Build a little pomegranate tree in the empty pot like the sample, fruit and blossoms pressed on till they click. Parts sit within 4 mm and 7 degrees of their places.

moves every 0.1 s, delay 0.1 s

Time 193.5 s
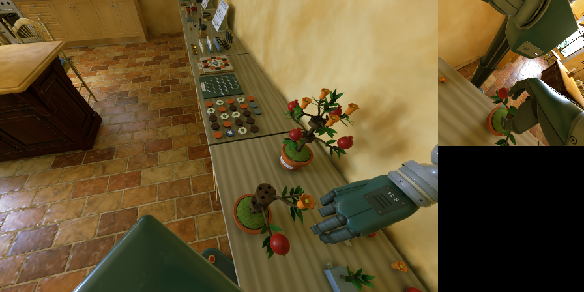C552 R563591266496600502404497471049t515515624i524579626m506579625r490540566l479539559e621553208

R535525466499522494500
R534526467499522493500
R534526467499522493500
R534527466499522493500
R534528466498523494500
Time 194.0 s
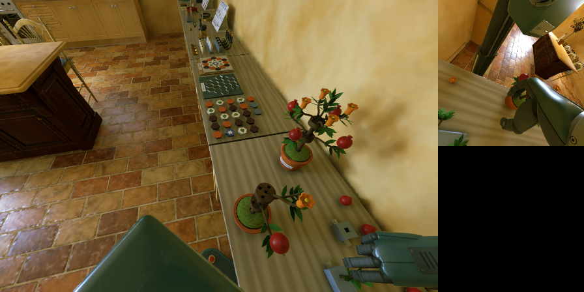C552 R582604248507600500401507508049t515515624i524579626m506579625r490540566l479539559e612553173

R534529467498523494500
R533529468498522494500
R532530467497522494500
R531531466496523494500e477493477
R530532467496523494500
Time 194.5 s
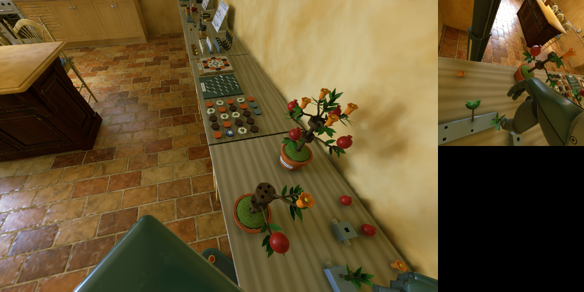C552 R600619231515598491412517545049t515515624i524579626m506579625r490540566l479539559e598547153

R529532467496522494500
R529534467495522495500
R528534467495522496500
R528534467495523496500
R528534467494523496500
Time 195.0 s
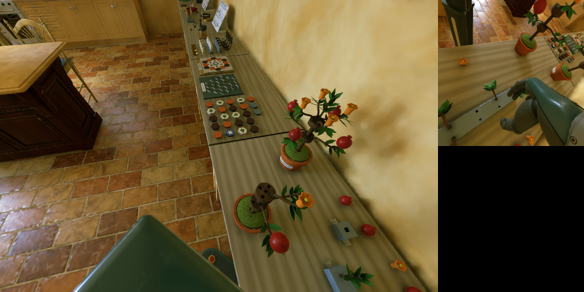C552 R614635215517596478435528571049t515515624i524579626m506579625r490540566l479539559e591544147

R528535467494522497500
R528535467494521498500e507507505
R529536466495520498500
R529536466495517498500
R524535468496510499500
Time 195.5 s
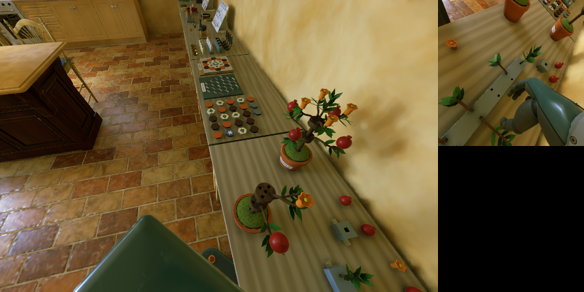C552 R628653198510593464467537587049t515515624i524579626m506579625r490540566l479539559e593546149

R519531473498505499500
R511526481
R505520488
R501511494
hold
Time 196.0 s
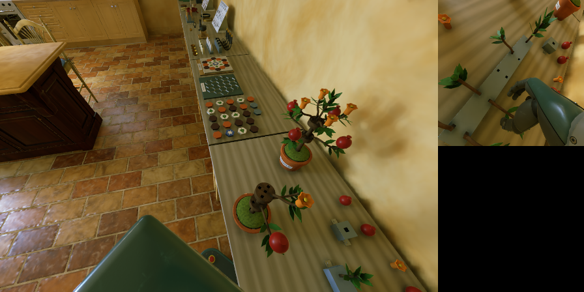C552 R637668185506591460477541588049t515515624i524579626m506579625r490540566l479539559e599550156

hold
hold
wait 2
R498499502
hold
hold
